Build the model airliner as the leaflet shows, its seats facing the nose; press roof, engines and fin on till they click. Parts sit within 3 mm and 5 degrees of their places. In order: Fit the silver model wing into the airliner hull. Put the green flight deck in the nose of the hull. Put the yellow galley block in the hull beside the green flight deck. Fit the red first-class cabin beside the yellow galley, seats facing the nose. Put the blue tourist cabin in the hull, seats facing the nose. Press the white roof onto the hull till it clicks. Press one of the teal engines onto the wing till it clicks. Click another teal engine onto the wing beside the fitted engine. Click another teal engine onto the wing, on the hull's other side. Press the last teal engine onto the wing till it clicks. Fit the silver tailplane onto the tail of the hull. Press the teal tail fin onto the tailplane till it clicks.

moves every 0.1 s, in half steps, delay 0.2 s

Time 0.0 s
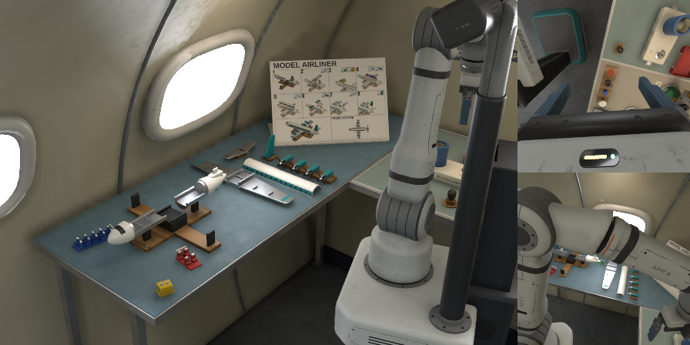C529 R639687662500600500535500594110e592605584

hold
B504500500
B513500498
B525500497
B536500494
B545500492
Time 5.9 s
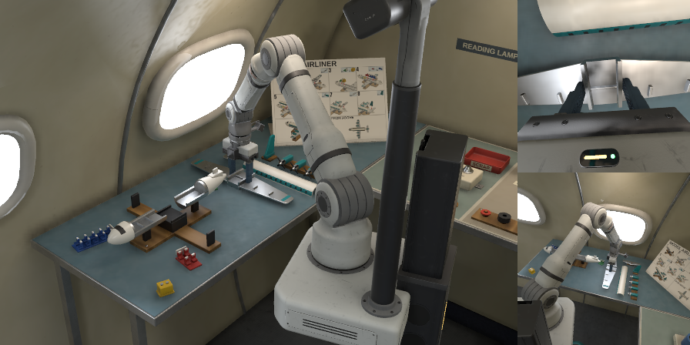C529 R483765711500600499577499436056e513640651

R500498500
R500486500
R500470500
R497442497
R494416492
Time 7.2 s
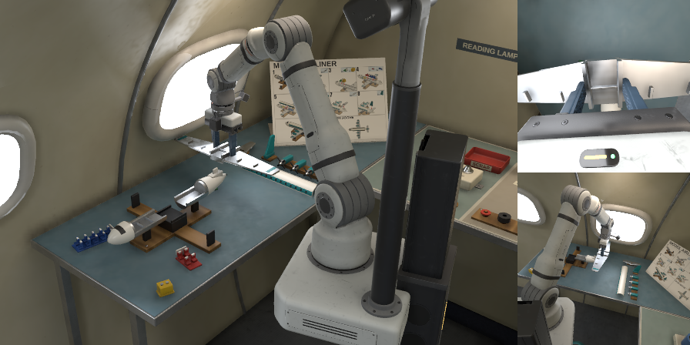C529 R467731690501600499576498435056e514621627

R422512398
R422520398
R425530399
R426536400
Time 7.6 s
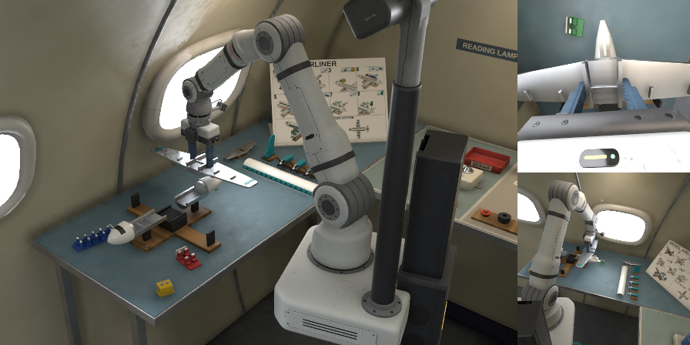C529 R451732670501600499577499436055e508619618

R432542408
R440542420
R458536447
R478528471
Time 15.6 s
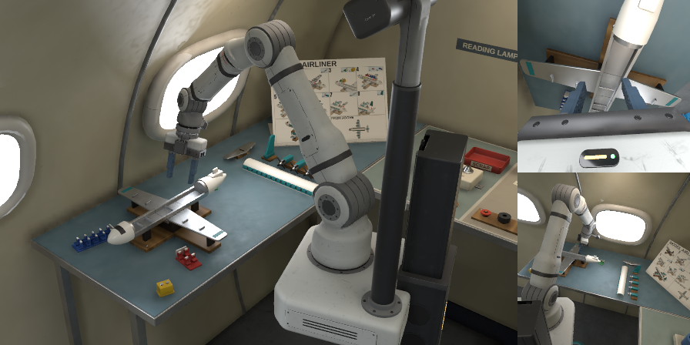C529 R443737668484597481597511478056e505625626

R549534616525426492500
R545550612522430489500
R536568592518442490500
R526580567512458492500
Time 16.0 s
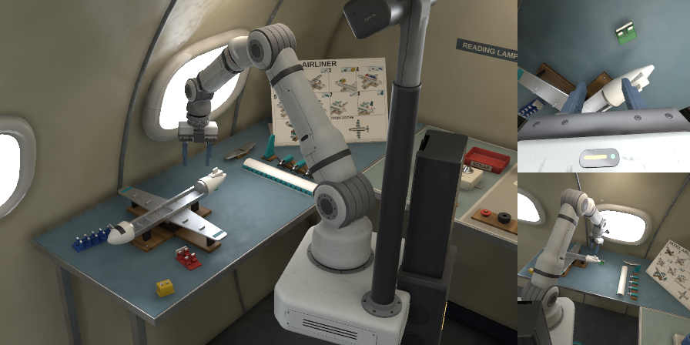C529 R452740691495600493595507530056e505631636

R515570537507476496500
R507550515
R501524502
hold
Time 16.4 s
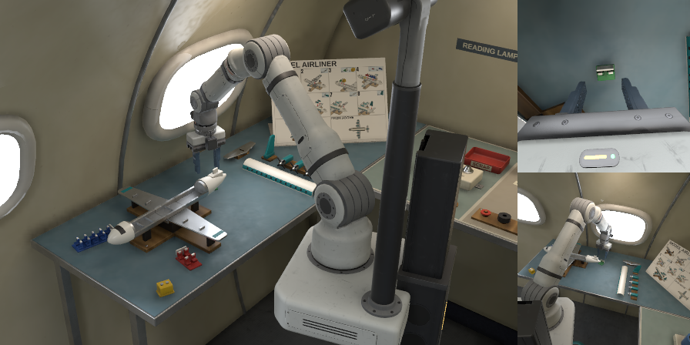C529 R457754703500600499584500554056e502640643

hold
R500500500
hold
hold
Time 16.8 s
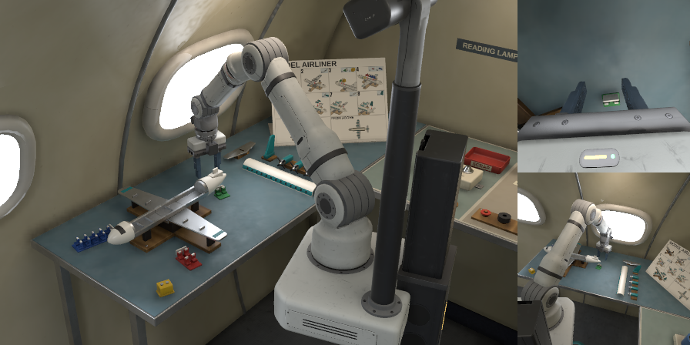C529 R457756703500600500584500554056e502640643

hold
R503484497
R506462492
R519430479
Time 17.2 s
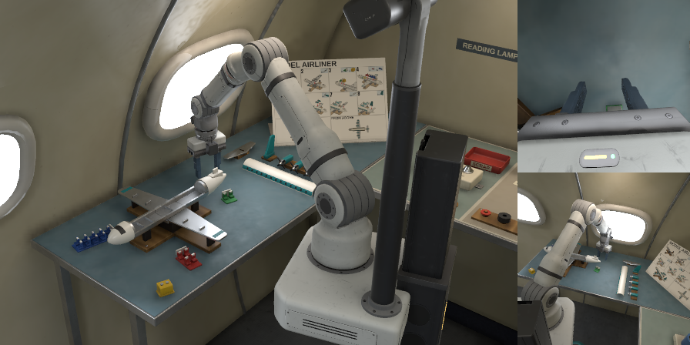C529 R457756703500600500584500553056e502640643

R536410462500498500500
R558408438
R573428420
R581480410
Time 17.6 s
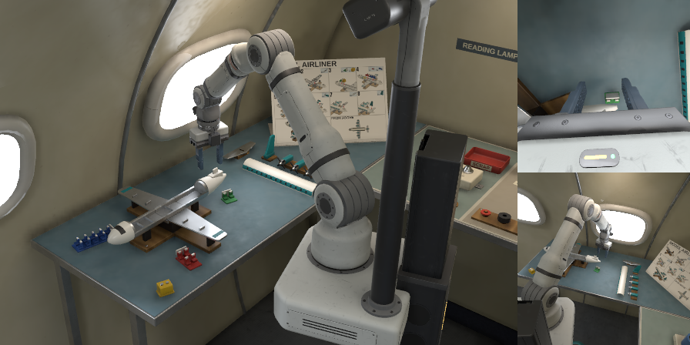C529 R462742698500600500584500554056e509627634

R578532416499498498500
R559580437
R534598463
R515588484
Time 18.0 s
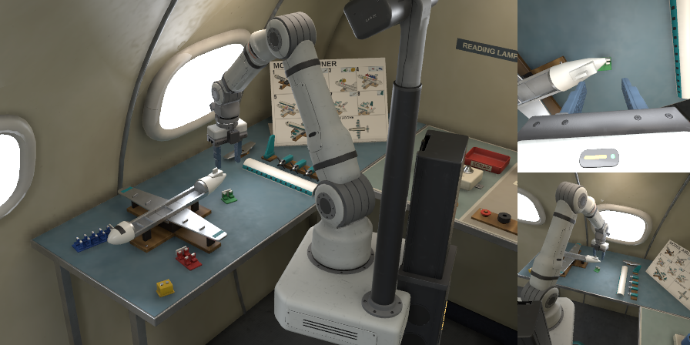C529 R477741681500600500584500555056e517619625

R506560495
R502528499
hold
hold
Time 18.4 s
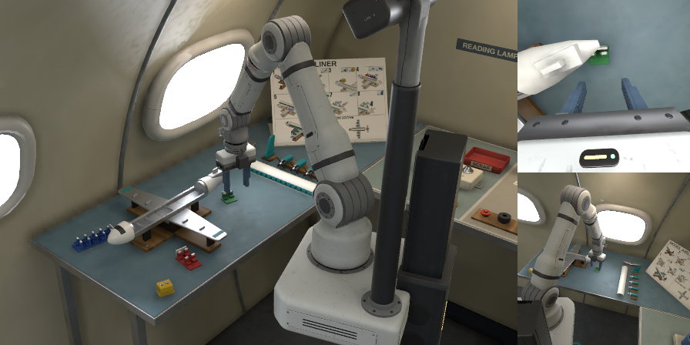C529 R481756678500600500584500555056e513623631

hold
hold
hold
R495510504511500507496
R490520506522502513500
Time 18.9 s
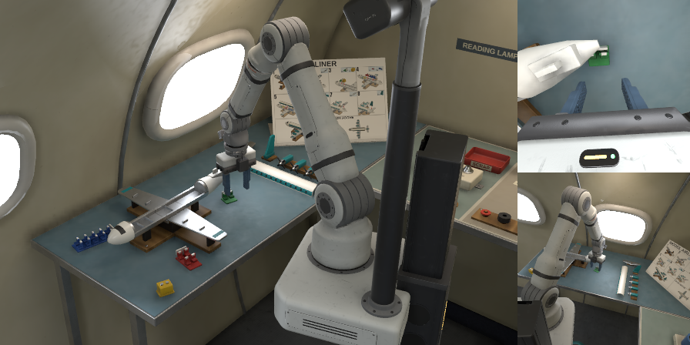C529 R481757678500600500584500555056e513624631

R485532510532502520500
R482534513535502523500
R483532511525500518500
R488526510513500510500
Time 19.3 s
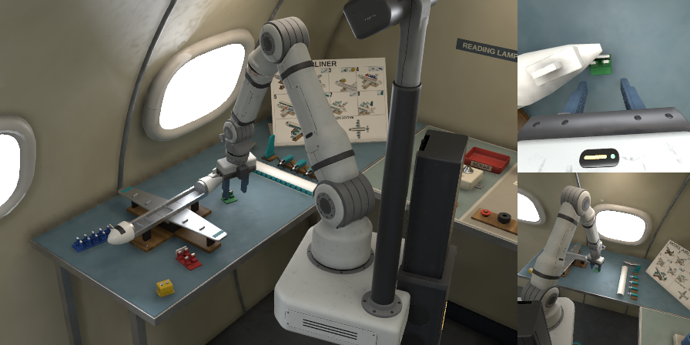C529 R478762680489598519584499554052e512624631

R492524509
R494522508501500502478
R497512505
hold
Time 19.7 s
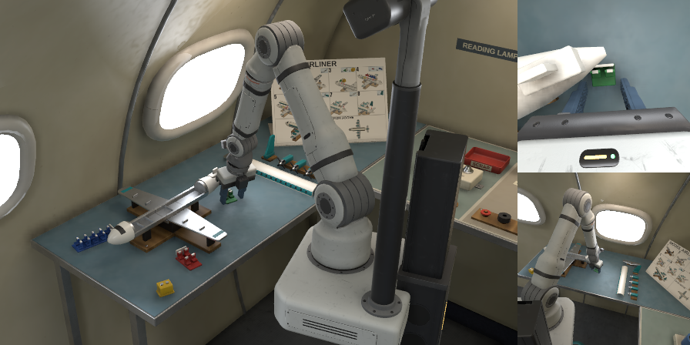C529 R476767682485596525584500554052e510627634

hold
hold
hold
R503500500
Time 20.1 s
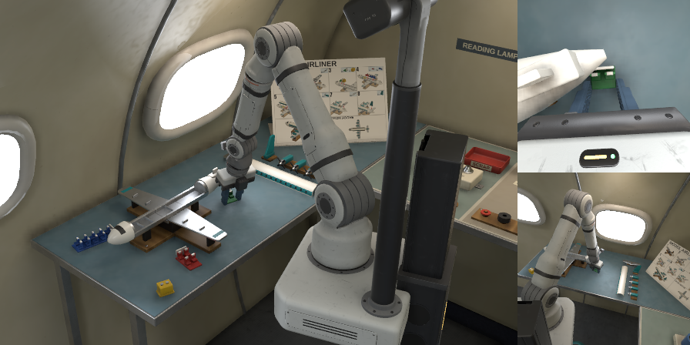C529 R476768683485596525584500554039e509627634

R514500504
R528500508
R544500512
R553498516
R550498515500500500500
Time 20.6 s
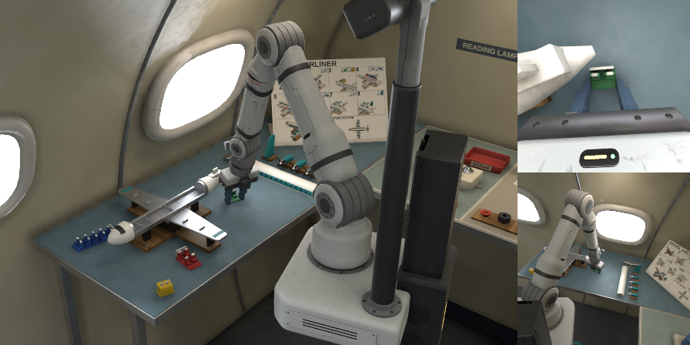C529 R481768684485596525584500554039e512627635

R541498515500500500511
R525500511
hold
hold
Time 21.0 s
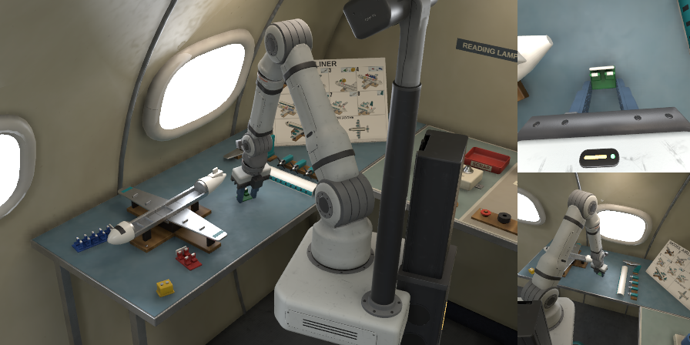C529 R489768686486596526585498553045e516626637

R500498500497500503500
R497496503493498501500
R495496504490498498500
R495496507488500495500
